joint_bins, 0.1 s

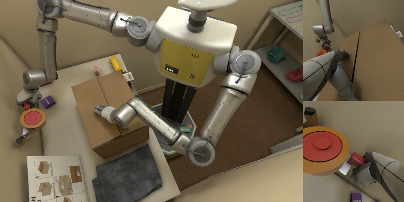R joints 73 98 -123 98 32 -29 109, 522 -704 1004, -1 -1 -100, 73 -69 0, 0, tips 23 64 115, 22 43 74, 6 41 70, -10 39 66. L joints 62 8 -69 108 60 -67 4, 411 -246 1041, 0 -1 -100, 16 99 -1, 104, tips 6 39 114, 25 -143 112, 7 -143 112, -11 -143 108. Torso joints 863. Base. Camera 671 67 1886, -46 -18 -87, -41 91 2

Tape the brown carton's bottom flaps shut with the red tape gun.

129 139 133 136 118 125 129 1 128 128 128 128 128 127 128 128 128 128 128 128 128 128 128 128 128 128 128 255 128 128 128 128 128 128 128 128 128 128 128 128 128 128 128 128
